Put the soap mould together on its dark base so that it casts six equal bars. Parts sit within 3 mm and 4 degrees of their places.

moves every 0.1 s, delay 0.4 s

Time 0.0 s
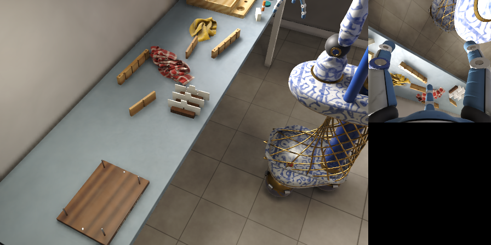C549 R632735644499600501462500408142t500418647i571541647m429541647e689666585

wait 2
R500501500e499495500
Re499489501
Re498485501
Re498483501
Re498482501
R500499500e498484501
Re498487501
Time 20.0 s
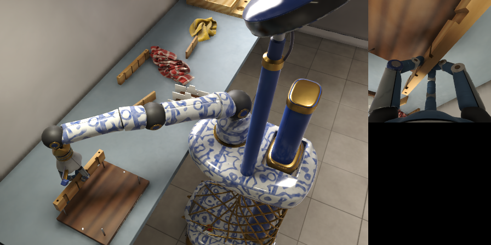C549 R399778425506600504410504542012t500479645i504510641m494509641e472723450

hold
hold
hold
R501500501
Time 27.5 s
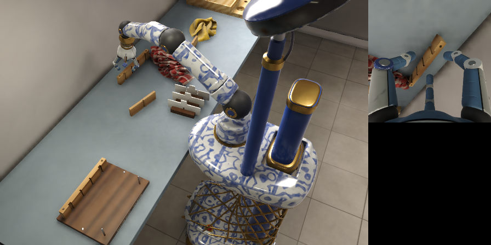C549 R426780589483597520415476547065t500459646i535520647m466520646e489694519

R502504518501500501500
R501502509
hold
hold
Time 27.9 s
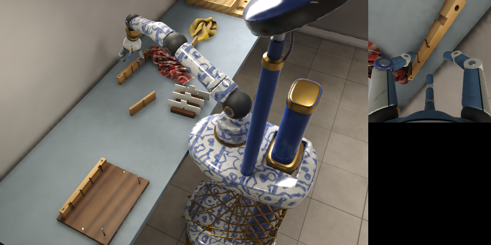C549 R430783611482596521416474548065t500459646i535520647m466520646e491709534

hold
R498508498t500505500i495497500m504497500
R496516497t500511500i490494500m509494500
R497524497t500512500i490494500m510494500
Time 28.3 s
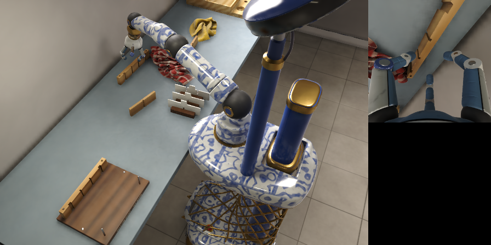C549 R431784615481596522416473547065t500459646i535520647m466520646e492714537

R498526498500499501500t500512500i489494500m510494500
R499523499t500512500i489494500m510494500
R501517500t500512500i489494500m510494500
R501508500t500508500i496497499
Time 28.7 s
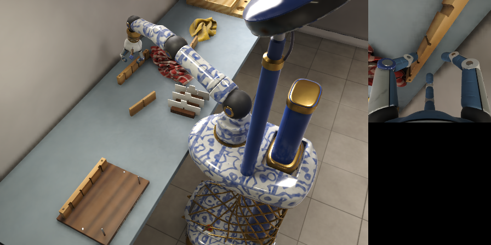C549 R430789614481596522416473547051t500467646i529517647m471517646e491715537

Rt500508495i489492493m511493494
Rt500518489i477484483m522485484
Rt500525483i470480475m529481475
Ri477483481m522483482
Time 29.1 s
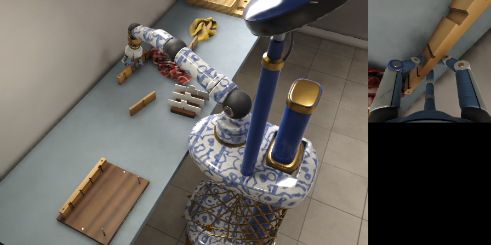C549 R430797614480596522416472546027t500479647i518512648m481513647e491719538

Rt500529483i484483486m516484487
Ri484482487m515483488
R500499500
Rt500528484i485481486m515482487
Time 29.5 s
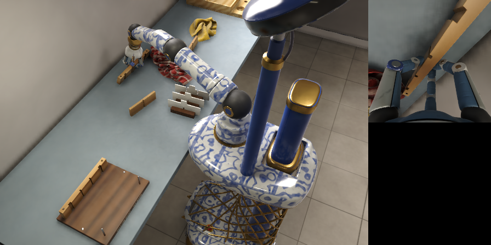C549 R430798614480596522416472547013t500479646i505509640m494509640e491719538

hold
hold
Ri485480485m514481486
hold
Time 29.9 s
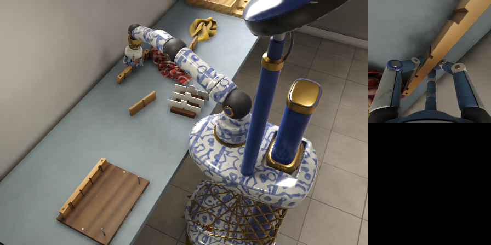C549 R430798614480596522416472546012t500480645i505509641m494509641e491719538

R500498500
Ri487480486m513481487
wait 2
R500490500
R500480499t500529483i488479486m512481487
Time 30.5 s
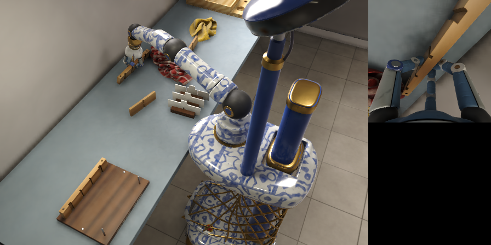C549 R430798614480596522416472546012t500479646i505509641m494509641e491719538

R501469496501496499500
R500462490501492497500i489479487m511480488
R499460475501487496500
R498464459501483496500
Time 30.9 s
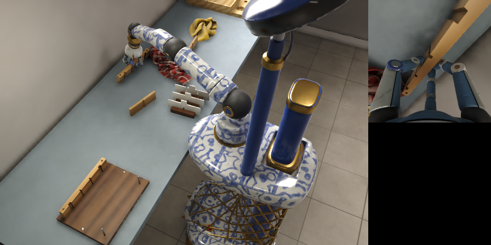C549 R429795614480596522416472546012t500479646i505509641m494509641e491718538

R498474446502480495500
R499485441502478494500t500530482i490478487m510480488
R499493439501476494500e503465464
R498497439501475494500i491478488m509480489e504472467
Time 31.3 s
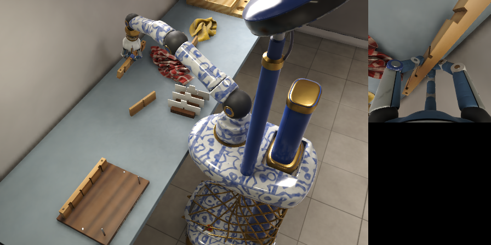C549 R429780606481596521409475533012t500479646i505509641m494508641e492707533

R498499439502473493500
R498500441502472493500
R498499442501472494500
R499499442501471494500i492478488m508479489
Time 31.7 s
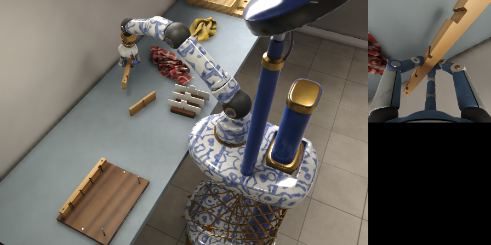C549 R429774585482597518402480505012t500479646i505508641m494508641e494687518

R499499444501470495500
R498500444501470495500t500531481i493477489m507479490
R498500445501470495500
R498499445501470495500
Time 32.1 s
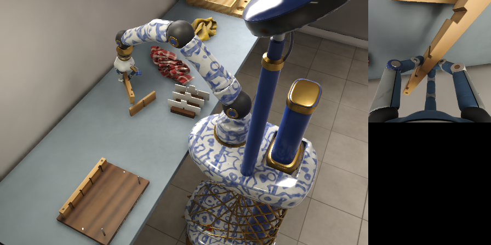C549 R428774556484598514409491460012t500479646i505508642m494508641e497678506

R499499446501470496500
R499499446501470496500i494477489m506479490
R498499445500469496500
R498499445500469496500m505479491
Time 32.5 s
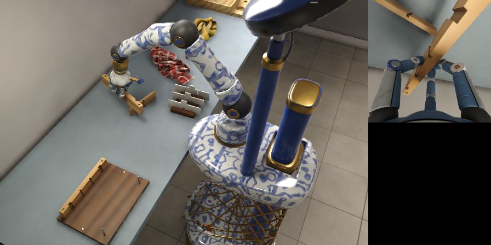C549 R427774532486599510435498424012t500479646i505508642m494508642e500672499

R498499445500470497500
R499499445500470498500
R499499444500470498500
R498499444500470498500i495477490m505478491
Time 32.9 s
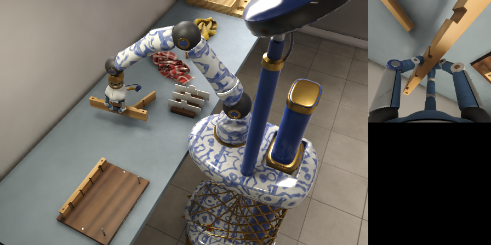C549 R426774511488599506470502405012t500479646i505508642m494508642e502670493

R498500443499471499500
R498500443499472499500e492504485
R498499442499473499500e491506483
R498499441499474500500
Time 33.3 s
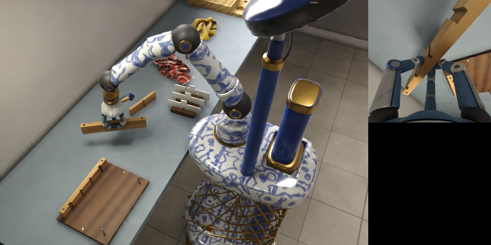C549 R425774483490600502521504402012t500479646i505508642m494508642e501670488

R498499442499475500500
R498500441499476500500
R498501441499479500500
R498502444499482501500
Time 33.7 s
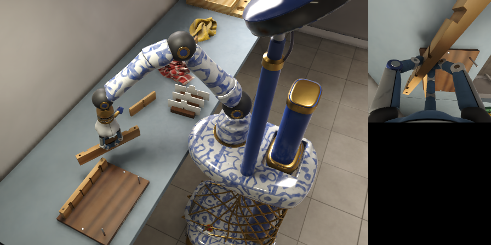C549 R424774458492600497559503419012t500478646i506508642m494508642e497672481

R499503452499485501500
R499503462499489501500t500532480i495477490
R500501474499494500500
R500500483499497500500
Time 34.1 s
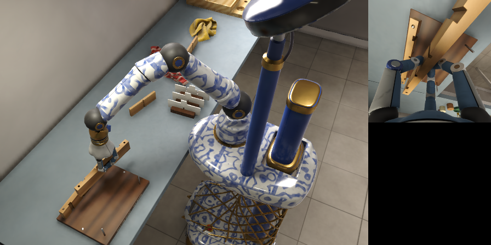C549 R423775432494600495583502444012t500478646i506508642m494508642e491677474

R500500491
R500500496
hold
hold
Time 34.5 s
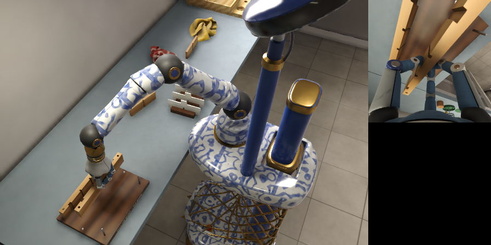C549 R423776417495600493590502456012t500478646i506508642m494508642e487683466

hold
hold
hold
R500500501
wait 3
R507499497
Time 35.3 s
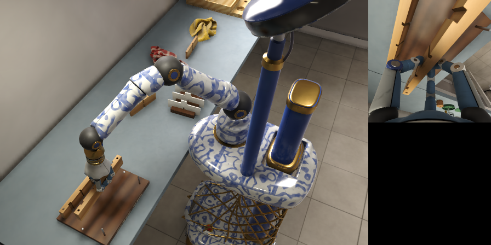C549 R423776415494600493590502457012t500478646i506508642m494508642e487684465

R515500493
R523502488t500533479i496477490m504479491
R528502485499500500500
R530502485499500499500
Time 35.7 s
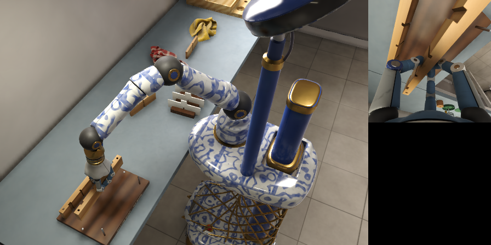C549 R423777416494600493590502457012t500478646i506508642m494508642e487684465

R528502487499501499500
R520502490
R513501493
R507500496
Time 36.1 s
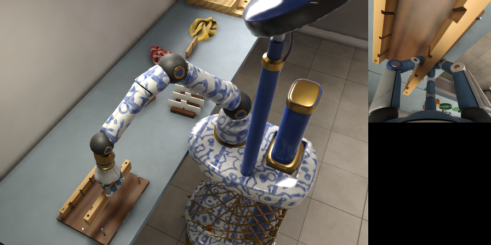C549 R433778410494600492590501456012t500478646i506508642m494508642e491680464

R504499498
hold
hold
hold
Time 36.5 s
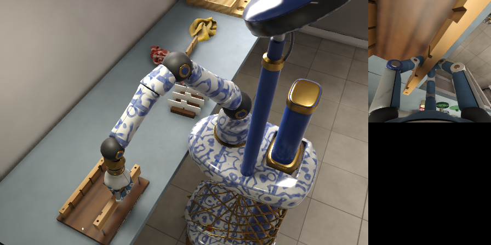C549 R441779406495599491590501456012t500478646i506508642m494508642e494677462

hold
R500500500
R500502500500500499500
R500504500
R501505500500500500500
R501505500
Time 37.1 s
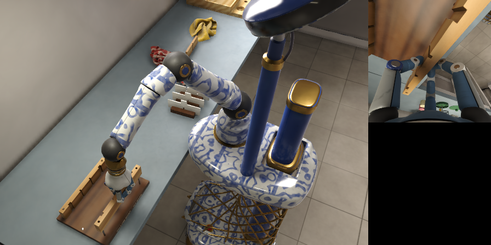C549 R441779406495599491590500456012t500478646i506508642m494508642e494677462

R500504500
R500505500
R500505501
R500504501
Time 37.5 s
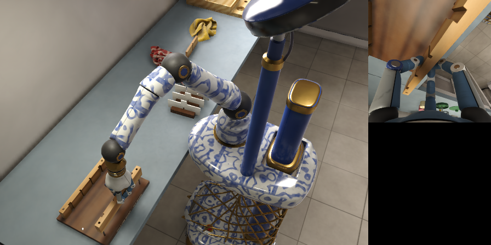C549 R442781406496600491590500456012t500478646i506508642m494508642e493678462

R500504500
R501505500
R500505500
R500504501
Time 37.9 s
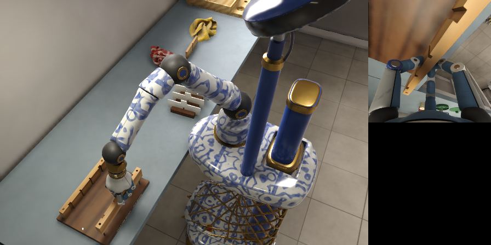C549 R441783406496600491590500456012t500478646i506508642m494508642e493679461

R500504501
R501505500
R501505500
R500505500
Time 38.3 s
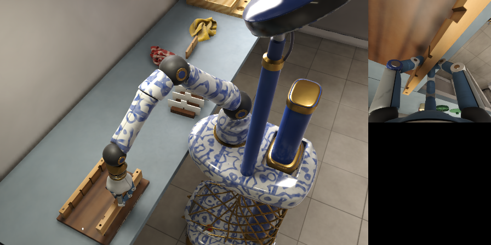C549 R441786405496600491590500456012t500478646i506508642m494508642e492680461

R500505500
R500504500
R501504500
R501505500
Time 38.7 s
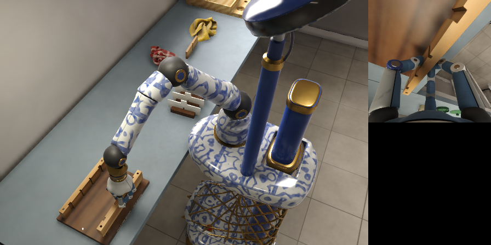C549 R442788405496600491590500456012t500478646i506508642m494508642e491681460

R501505500
R501505500
R501505500e500501496
R500504500
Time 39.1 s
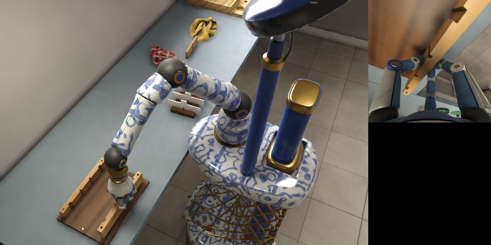C549 R442790405496600491590500456012t500478646i506508642m494508642e490682460

R501504500
R501505500
R500504500
hold
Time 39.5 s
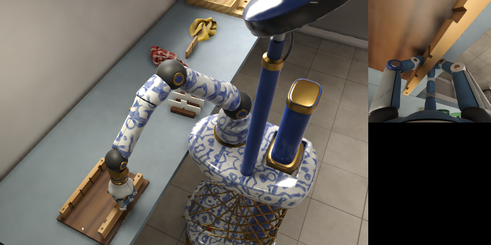C549 R442793405496600491590500456012t500478646i506508642m494508642e490682459

R500499500
hold
hold
hold
hold
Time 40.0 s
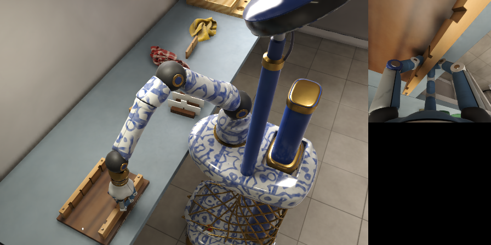C549 R442794405496600491590500456012t500478646i506508642m493508642e489683458

hold
R501500500t500523488i496485495m504487495
R501501500t500506498i499496499m501497499
Rt500499500i501500500m499500500
R500500501t500499500i501501500m499501500
R500499501t500499500i502501500m498501500
R500497500t500499500i503501500m498501500
R500490500t500493499i512504501m489504501
R500480501t500486500i520508503m481507503
R502470508500502500500i519508503m481508503
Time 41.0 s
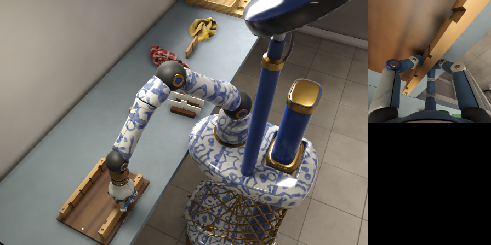C549 R442794405496600491590500456016t500476646i507509643m492509643e489683458

R505465517500505499500t500494500i513505502
R510474537501510499500t500501500i507502501m493503501
R515487555502513499500t500502500i504501501m496501501
R517496564502516499500
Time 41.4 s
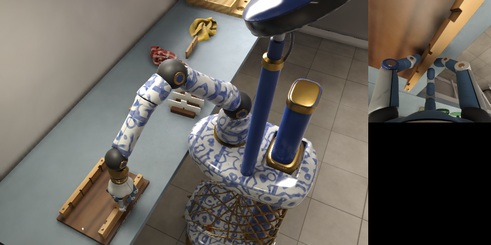C549 R442790406496600491590500456033t500469646i517513644m483512644e491681459

R518499566502518498500
R518500566503519498500
R518500566503520499500
R518500566503522499500
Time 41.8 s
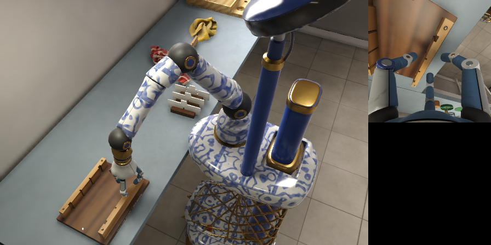C549 R445780417495600492584500446054t500463646i529518646m471518646e500671468

R518500566503523499500
R517500564503524499500
R517500565503525500500
R517500564503525501500
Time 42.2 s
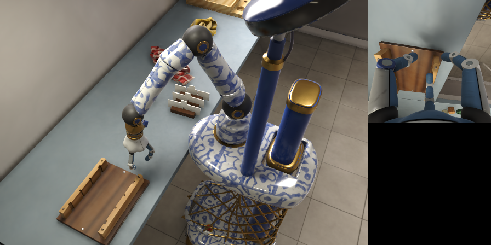C549 R453779449494600497564501423056t500464646i531518647m469518646e512663478

R517500564503526501500
R517500564503526501500
R517501564504527501500
R517500563504527502500
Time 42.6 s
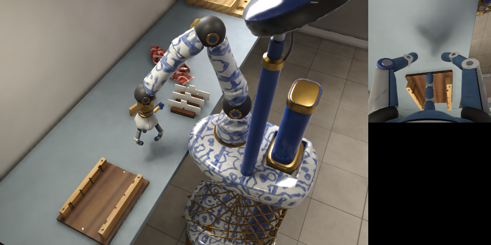C549 R461779477494600501534503406056t500464646i531518647m469518646e521659483

R517500564503527502500
R517500564503527503500
R516501564504528503500
R516500563504528504500
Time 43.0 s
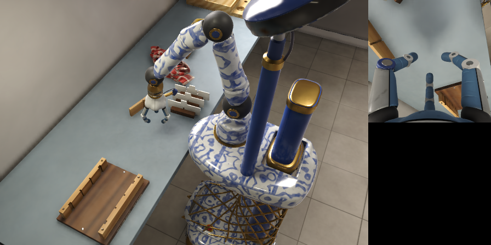C549 R469779504494600507495507400056t500464646i531518647m469518646e527657488

R516500564503527504500e491506515
R516500565503527505500e490507518
R516500564504527505500
R517500565504526505500
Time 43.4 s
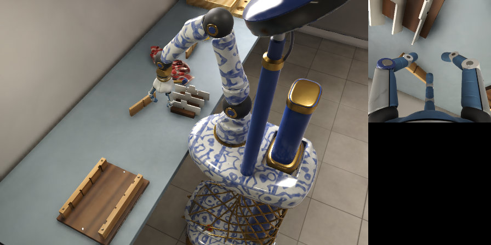C549 R475779529494599512460508409056t500464646i531518647m469518646e527658494

R517501565503526505500
R516501565503525506500
R516501565503525506500
R517500565503524506500
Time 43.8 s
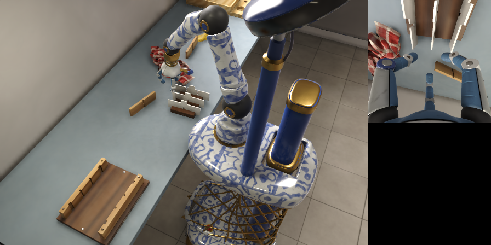C549 R482779556493598518427507432056t500464646i531518647m469518646e524661502

R517500566503523507500
R517501566503522507500
R517501566503521506500
R516501567503519506500
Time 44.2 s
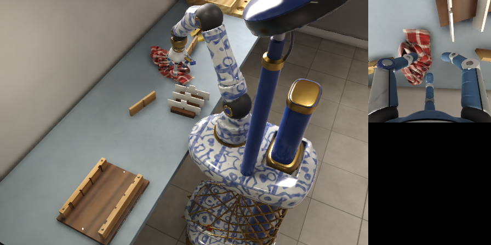C549 R490779584493597524407502464056t500464646i531518647m469518646e521667515

R516502567503518507500
R517505565502516506500
R516508562502515505500
R513510554502512505500
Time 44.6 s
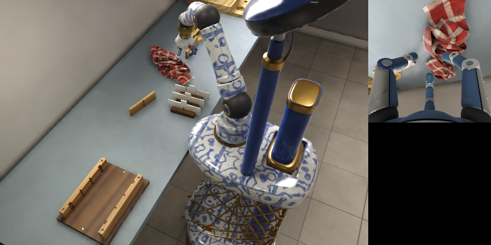C549 R498779612493596529400493498056t500464646i531518647m469518646e520677530

R511510544502508504500
R507508531502505502500
R504506520502503501500
R501503510
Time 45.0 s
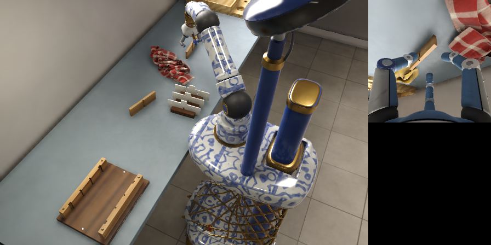C549 R506781643493594532405484526056t500464646i531518647m469518646e522694547

hold
hold
R500500500
R500501500t500502500i498498500m502499500
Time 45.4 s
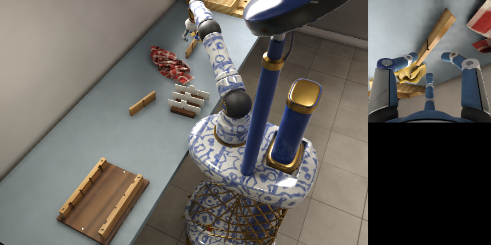C549 R510784657493594534408481534056t500464646i531518647m469518646e526711556

R498507498499500500500t500508500i493496500m507496500
R497515496498499500500t500512500i490494500m510494500
R497523496498499499500t500512500i490494500m510494500
R498526497498499499500t500512500i489494500m510494500
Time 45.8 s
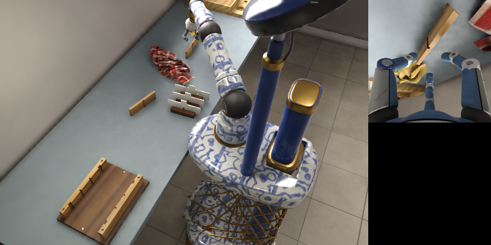C549 R510784658493593535408480534056t500464646i531518647m469518646e526711557

R499523498t500512500i489494500m510494500
R500517500t500511500i490494500m510494500
R500509500t500506497i491495496m509495496
Rt500514491i482488487m519488487
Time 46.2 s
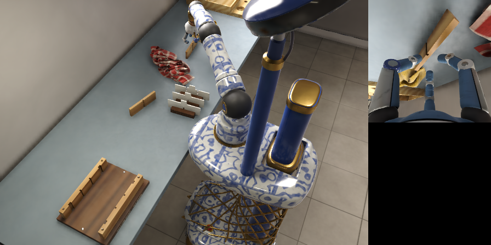C549 R509790657493594533408481534035t500475646i522513647m477513647e526714557

Rt500524484i473482476m527482476
Rt500526483i477482479m523482479
Rt500527483i480482482m519482483
Rt500526484i477483479m522483480
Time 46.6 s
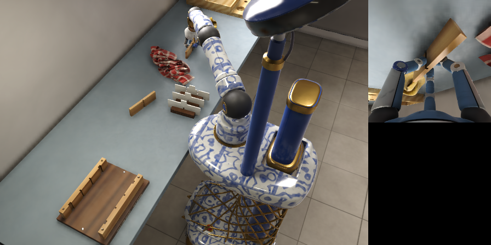C549 R509798656493595532407482533015t500485647i512509647m487509647e525718558

hold
hold
Rm522483480
hold
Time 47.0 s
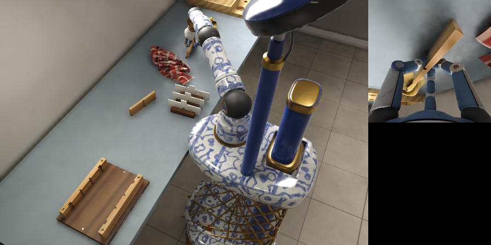C549 R509798656493595532407482533006t500485645i506507642m495507642e525718559

hold
hold
hold
R500499499
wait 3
R500490500
R500479499
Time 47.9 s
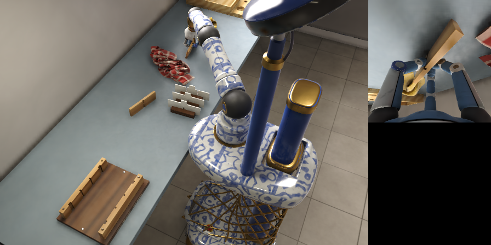C549 R509798656493595532407482533006t500486645i505507643m495507642e525718558

R499468495500499500500e496480493
R496461489500498500500
R490460474500496499500
R485463459499494498500
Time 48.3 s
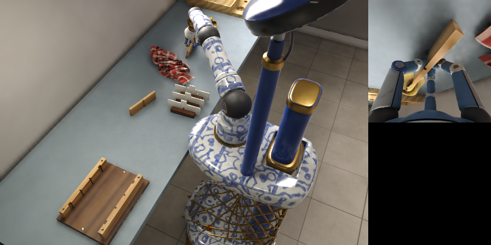C549 R509798656493595532407482533006t500486645i505507643m495507642e525717558

R480473447499494498500
R478485441499493498500
R477494438499492498500
R477498437498492498500
